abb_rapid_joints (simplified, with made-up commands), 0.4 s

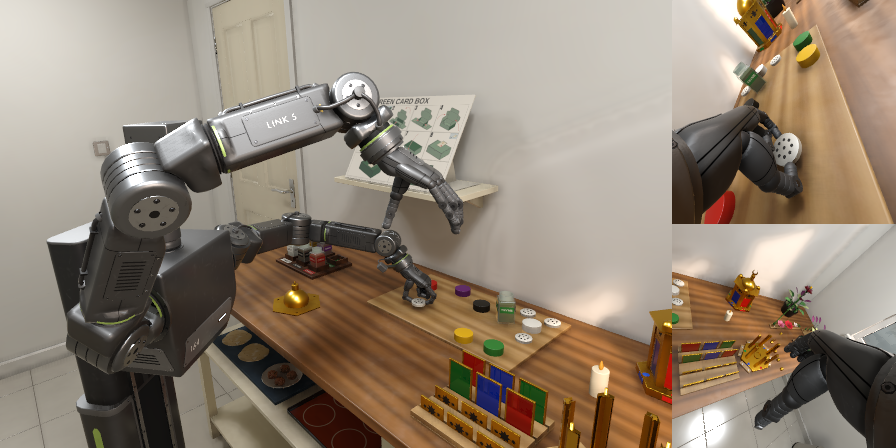R joints 151 15 -130 66 126 -73 36, 568 -107 1299, 0 0 -100, 100 0 0, 81, tips 13 -10 103, 18 89 104, 3 90 105, -11 90 102, -24 88 86. L joints 57 77 -63 89 85 -47 -3, 541 451 882, 0 0 -100, -98 21 0, 23, tips 13 -15 90, 13 -63 91, 5 -37 58, -8 -34 52, -18 -33 47. Torso joints 671. Base. Camera 596 -741 1491, -23 93 -29, 97 22 -5
T_ROB_R: MoveAbsJ [151.2,15.3,-129.8,65.7,126.2,-72.9,36.4], v10, fine, tool0;
T_ROB_R: g_MoveTo 80.6;
T_ROB_R: Set_thumb [12.5,-10.3,103.3];
T_ROB_R: Set_index [17.8,89.0,104.3];
T_ROB_R: Set_middle [3.3,89.6,105.3];
T_ROB_R: Set_ring [-10.6,89.9,102.2];
T_ROB_R: Set_little [-23.7,87.8,85.8];
T_ROB_L: MoveAbsJ [57.1,77.3,-63.1,88.6,85.1,-47.3,-3.1], v10, fine, tool0;
T_ROB_L: g_MoveTo 22.7;
T_ROB_L: Set_thumb [13.1,-14.7,90.4];
T_ROB_L: Set_index [13.5,-63.4,91.1];
T_ROB_L: Set_middle [5.4,-36.6,57.6];
T_ROB_L: Set_ring [-7.8,-33.6,52.2];
T_ROB_L: Set_little [-18.0,-33.3,46.7];
Set_torso [671.3];
Set_base [0.0,0.0,0.0];

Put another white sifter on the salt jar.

T_ROB_R: MoveAbsJ [151.1,15.4,-129.8,65.7,126.2,-72.8,36.4], v10, fine, tool0;
T_ROB_L: MoveAbsJ [52.6,96.6,-64.1,99.2,93.1,-41.2,-1.7], v300, fine, tool0;
T_ROB_L: g_MoveTo 7.7;
T_ROB_L: Set_thumb [13.1,-16.9,90.1];
T_ROB_L: Set_index [13.5,-60.2,90.5];
T_ROB_L: Set_middle [5.4,-36.6,56.0];
T_ROB_L: Set_ring [-8.3,-34.1,50.1];
T_ROB_L: Set_little [-18.0,-34.2,45.0];
Set_base [0.1,0.0,0.0];
